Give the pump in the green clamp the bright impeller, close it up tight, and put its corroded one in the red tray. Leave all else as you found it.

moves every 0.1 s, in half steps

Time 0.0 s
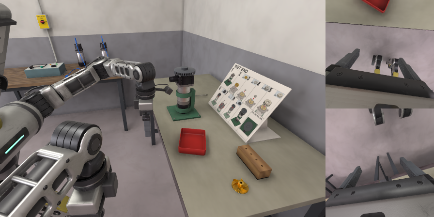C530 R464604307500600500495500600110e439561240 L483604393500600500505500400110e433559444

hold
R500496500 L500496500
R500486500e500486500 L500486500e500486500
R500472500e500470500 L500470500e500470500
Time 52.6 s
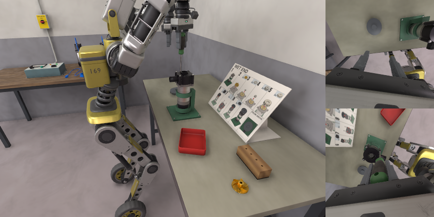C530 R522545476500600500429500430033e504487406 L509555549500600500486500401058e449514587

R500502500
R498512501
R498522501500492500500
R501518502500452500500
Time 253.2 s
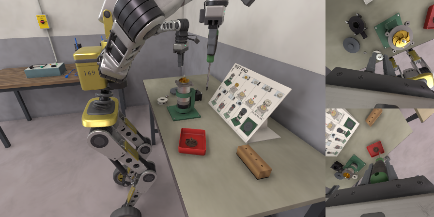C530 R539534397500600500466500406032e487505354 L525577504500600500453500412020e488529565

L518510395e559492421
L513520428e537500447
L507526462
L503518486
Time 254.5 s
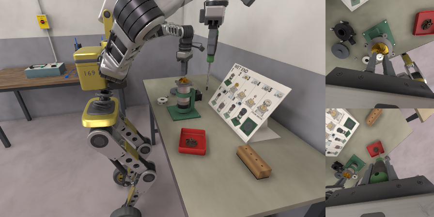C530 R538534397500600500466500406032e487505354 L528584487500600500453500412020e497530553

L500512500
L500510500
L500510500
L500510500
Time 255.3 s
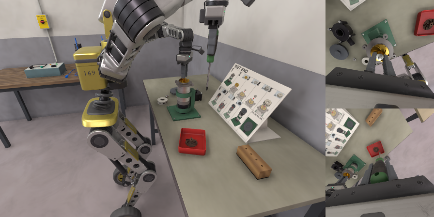C530 R539534397500600500466500406032e487505354 L528587487500600500453500412020e498531553

hold
hold
hold
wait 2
L497478507500496500500
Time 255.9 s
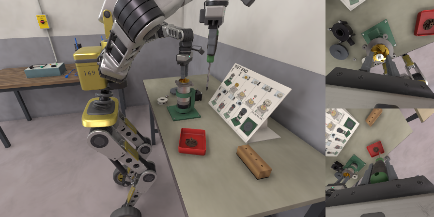C530 R539534397500600500466500406032e487505354 L528587487500600500453500412036e498531553

L492456517500488500503
L480456546500468500500
L469466577500448500500
L459480603500432500500e426490581
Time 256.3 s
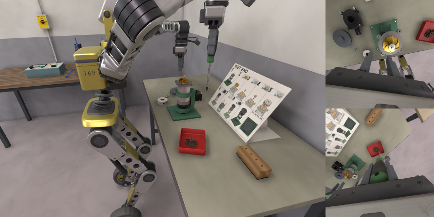C530 R539534397500600500466500406032e487505354 L523578500501600500481500402039e491528561

L453494611500422500500e412498585
L452506614501418502500e404512584
L452518614501416502500e400524574
L455538608501414502500e401536564
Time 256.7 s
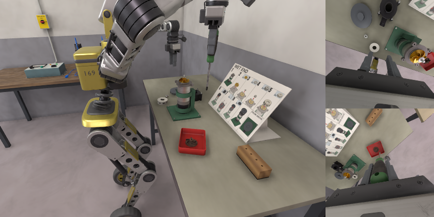C530 R539534397500600500466500406032e487505354 L512580525501600500543500410039e470530579

L460560597500414500500e406540549
L468584580500418500500
L475602561501426502500
L482614542501436502500
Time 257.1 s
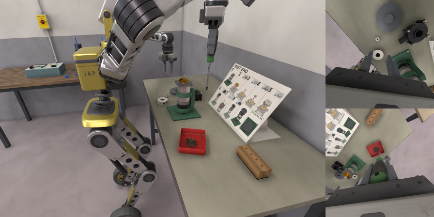C530 R539534397500600500466500406032e487506354 L506600541500600500586500450039e452540588

L489620526500444500500
L494620513500452500500
L499616506500460500500
L501594502501470497500e521518496
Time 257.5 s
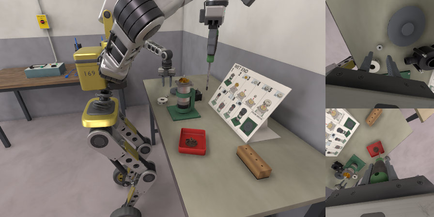C530 R539534397500600500466500406032e487505354 L504626543499600500598501482039e452548588

L500568500501478497500
L500534500
L500512500
L502500499500500500500
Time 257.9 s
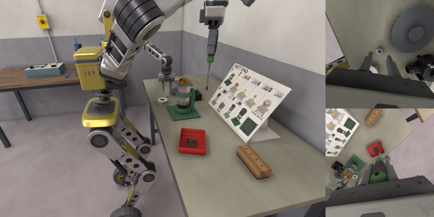C530 R539534397500600500466500406032e487505354 L505632543500600500599500489039e454550588

hold
L500502500
L500522500
L499544498
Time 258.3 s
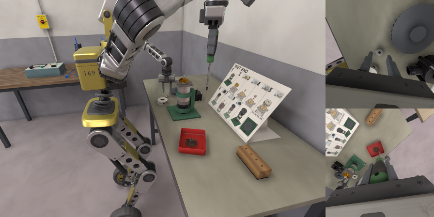C530 R539534397500600500466500406032e487505354 L504636543500600500599500489039e455551587

L500550500
L500544500
L500526500
L498510501
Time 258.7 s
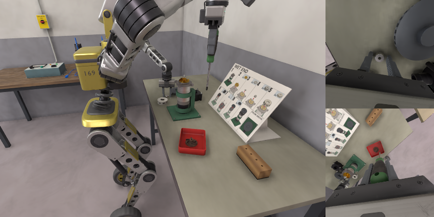C530 R539534397500600500466500406032e487505354 L504643543500600500599500489039e458554586

hold
L500500500500500500461
hold
hold
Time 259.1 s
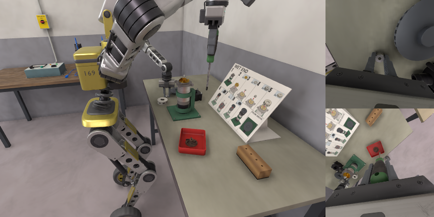C530 R539534397500600500466500406032e487505354 L504644543500600500599500489023e458554586

hold
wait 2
L500470500
L500438500
L500410500
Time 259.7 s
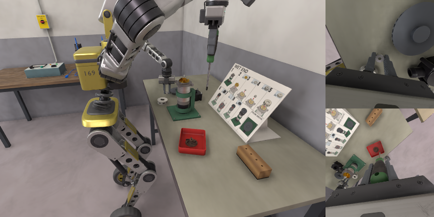C530 R539534397500600500466500406032e487505354 L504635543500600500599500489023e456552587

L500392500
L501382497e474464505
L501380494e485462503
L506380487
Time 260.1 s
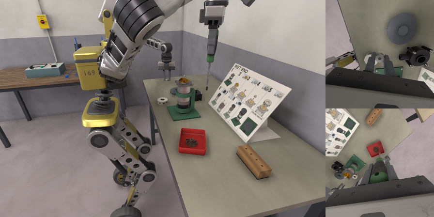C530 R539534397500600500466500406032e487505354 L505612543501600500599499489023e450545588

L509384477
L516390461
L523398447
L530414428498498501500e574446464
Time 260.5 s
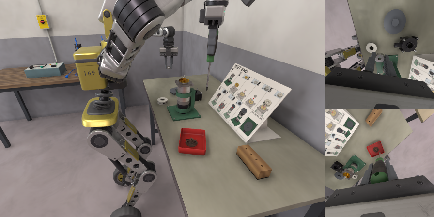C530 R539534397500600500466500406032e487505354 L509585533500600500599500489023e457537586

L536432412e584444453
L542456399500498500500e592450440
L545476392
L545490390
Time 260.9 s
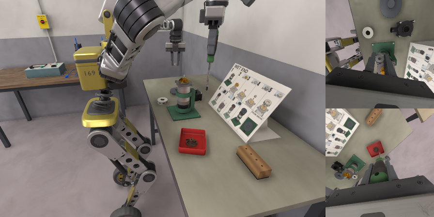C530 R539534397500600500466500406032e487505354 L518577511500600501600501490023e477526573

L545500390499498498500
L543508396
L538512408
L526520438
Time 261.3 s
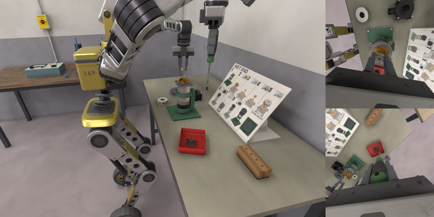C530 R539534397500600500466500406032e487505354 L527578489500600501600500491023e494523555

L515524469e519504474
L506516491
hold
L500502500
hold
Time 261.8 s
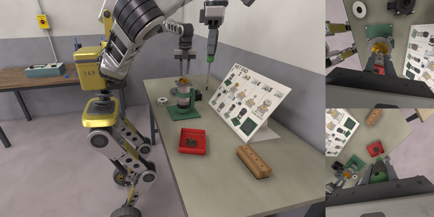C530 R539534397500600500466500406032e487505354 L528581487500600500600500491023e496524552

hold
L500504500
L501508502
L501510502
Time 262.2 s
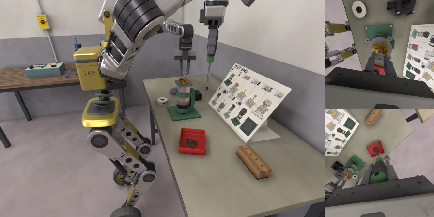C530 R539534397500600500466500406032e487505354 L528582487500600500600500491023e496524552

L500510500
L500510500
L500510500
hold
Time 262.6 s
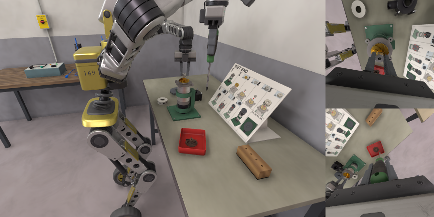C530 R539534397500600500466500406032e487505354 L528584487500600500600500491023e497526552

hold
L500502500
L500502500500508500500
L500502500500548500500
L500504500500594500500
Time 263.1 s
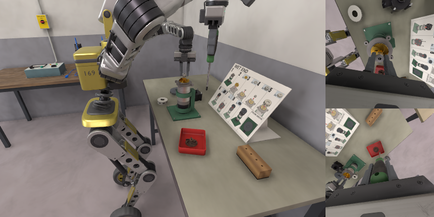C530 R539534397500600500466500406032e487505354 L528584487500600500594500467023e497526552

L500504500500614500500e504516502
L500504500500618500500
L500504500500618500500
L500504500500618500500e502514503
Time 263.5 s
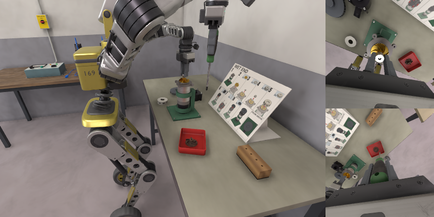C530 R539534397500600500466500406032e487505354 L528584487500600500534500406023e498530552

L500504500500618500500
L500504500500618500500
L500504500500618500500
L500504500500618500500e503512501
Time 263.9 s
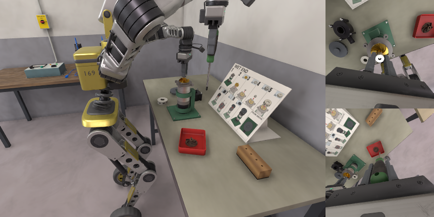C530 R539534397500600500466500406032e487505354 L528584487500600500449500414023e498534553

L500504500502620499500
L500504500502620499500
L500502500500618500500
L500502500500618500500e502508499
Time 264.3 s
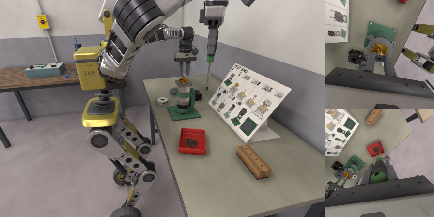C530 R539534397500600500466500406032e487505354 L528585487500600500401500487023e499536553

L500502500500618500500
L501502502500618500500
L501502502500618500500e501512502
L501502502500618500500
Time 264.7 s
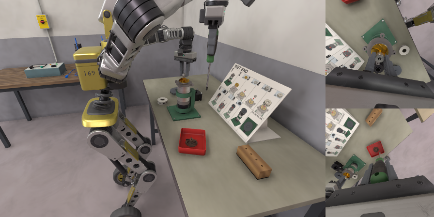C530 R538534397500600500466500406032e487505354 L528585487499600500428500569023e499538552

L501504502500618500500
L500504500499616498500e499506503
L500504500499616498500
L500504500500618500500
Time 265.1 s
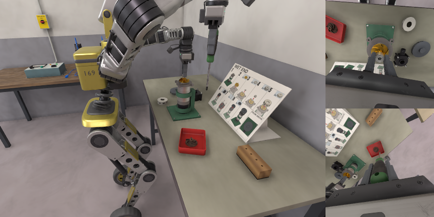C530 R538534397500600500466500406032e487505354 L528585487500600500507500600023e500540552

L500504500500618500500
L500504500500610500500e499506503
L500502500500568500500
L500502500500524500500
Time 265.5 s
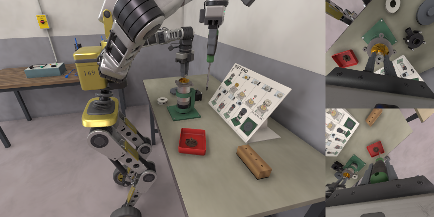C530 R539534397500600500466500406032e487505354 L528585487500600500565500576023e500541552

hold
hold
L500502500500500500511
L500500500500492500500
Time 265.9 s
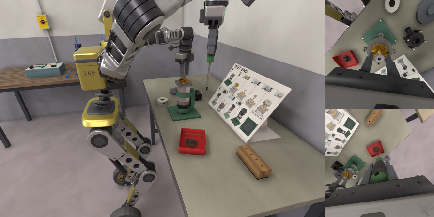C530 R539534397500600500466500406032e487505354 L528585487500600500565500576034e500542552

L500500500500450500500
L500498500500406500500
L500498500500386500500e498490501
L500500500500382500500
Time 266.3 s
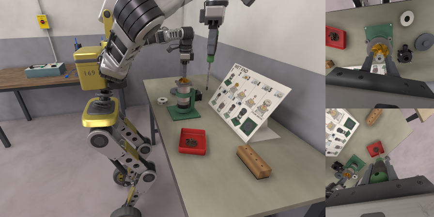C530 R539534397500600500466500406032e487505354 L528585487500600500502500600034e500541552

L500500500500382500500
L500500500500382500500e499488498
L500500500500382500500
L500500500500382500500
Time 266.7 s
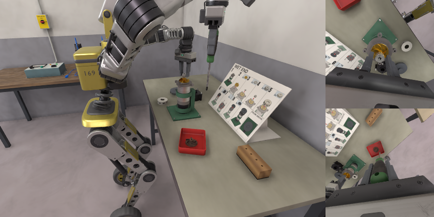C530 R539534397500600500466500406032e487505354 L528585487500600500423500564034e499539552

L500500500500384500500e499488498
L500500500500384500500
L500500500500382500500
L500500500500382500500e497484499
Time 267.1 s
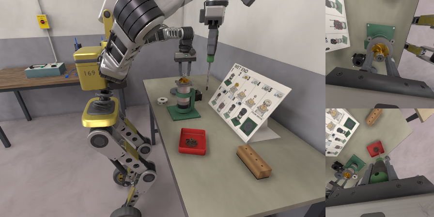C530 R539534397500600500466500406032e487505354 L528585487500600500402500481034e499537553

L500500500500382500500
L500500500500382500500
L500500500500382500500
L500500500500384500500e497486499
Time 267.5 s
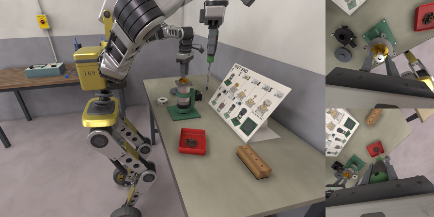C530 R539534397500600500466500406032e487505354 L528585487500600500453500412034e499534552

L500500500498384501500
L500500500500382500500
L500500500500382500500e496482500
L500500500500382500500
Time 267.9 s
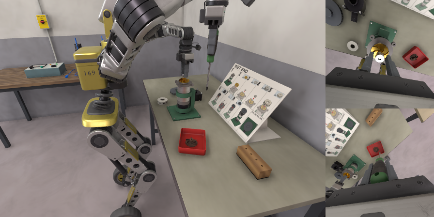C530 R539534397500600500466500406032e487505354 L528585487500600500539500408034e498531552

L500498500500382500500
L500500500500384500500e494482499
L500500500499384498500
L500500500499390498466
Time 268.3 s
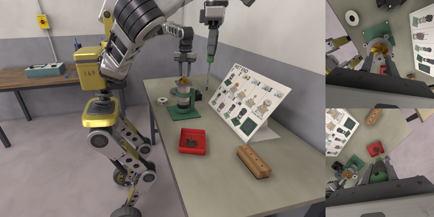C530 R539534397500600500466500406032e487505354 L528585487500600500596500472034e497527552

L500500500500432500500
L500500500500476500500
hold
L500500500500508500500
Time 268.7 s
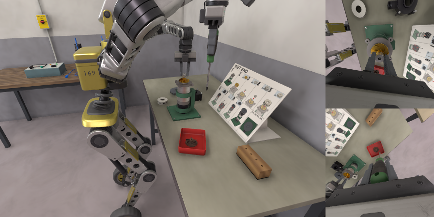C530 R539534397500600500466500406032e487505354 L528585487500600500600500491023e497526552

L500500500500550500500
L500500500500594500500e503510501
L500500500500614500500
L500500500500618500500
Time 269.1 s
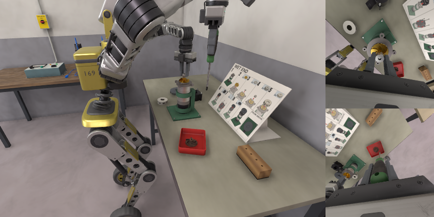C530 R539534397500600500466500406032e487505354 L528585487500600500571500429023e497528552

L500500500500618500500
L500500500500618500500e503510501
L500500500500618500500
L500500500500616500500
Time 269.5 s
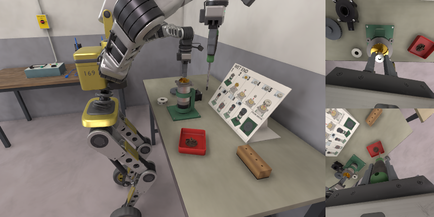C530 R539534397500600500466500406032e487505354 L528585487500600500490500401023e498532553

L500500500500616500500
L500500500502618499500e503512501
L500500500502618499500
L500500500500618500500
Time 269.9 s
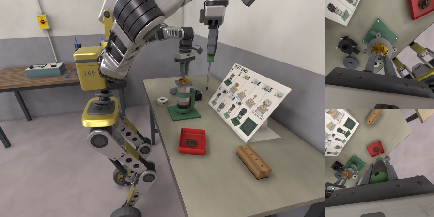C530 R539534397500600500466500406032e487505354 L528585487500600500416500445023e499535553

L500500500500618500500e501510502
L500500500502618499500
L501500502502618499500
L501500502500618500500e499504503
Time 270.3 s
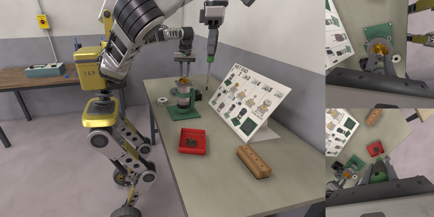C530 R539534397500600500466500406032e487505354 L528585487500600500405500531023e499538552

L501500502500616500500
L501500502500616500500
L501500502500618500500
L501500502499618498500e499508503
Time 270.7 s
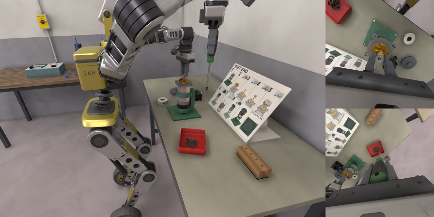C530 R539534397500600500466500406032e487505354 L528585487500600500464500593023e500540552

L501500502499618498500
L500500500500618500500
L500500500500618500500
L500500500500610500500e500502500
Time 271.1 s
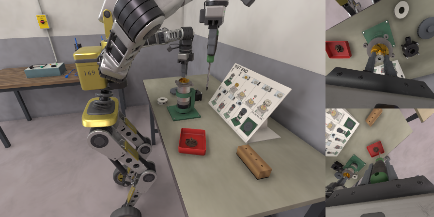C530 R539534397500600500466500406032e487505354 L528585487500600500549500587023e500542552

L500500500500568500500
hold
hold
L500500500500500500500
L500500500500500500511
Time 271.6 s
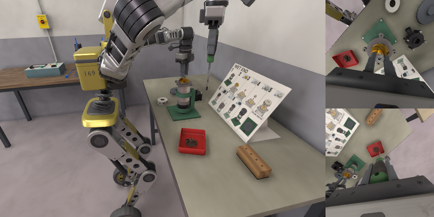C530 R539534397500600500466500406032e487505354 L528585487500600500565500576023e500542552

hold
hold
hold
L500500500500492500500
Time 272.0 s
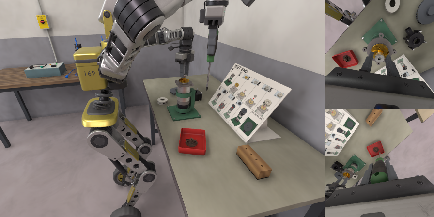C530 R539534397500600500466500406032e487505354 L528585487500600500565500576034e500542552

L500500500500452500500
L500500500500408500500
L500500500500386500500
L500500500500382500500e498488501
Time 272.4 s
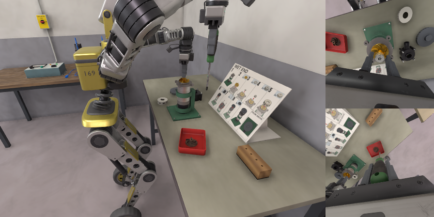C530 R539534397500600500466500406032e487505354 L528585487500600500513500599034e500541552

L500500500500382500500
L500500500500382500500
L500500500500382500500e498492501
L500500500500384500500
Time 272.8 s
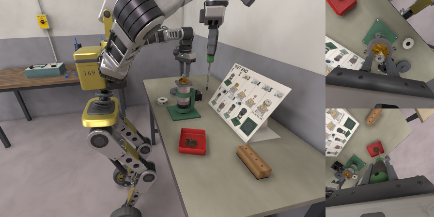C530 R539534397500600500466500406032e487505354 L528585487500600500431500572034e500539552

L500500500500384500500e497486502
L500500500500382500500
L500500500500382500500
L500500500500382500500e499490498
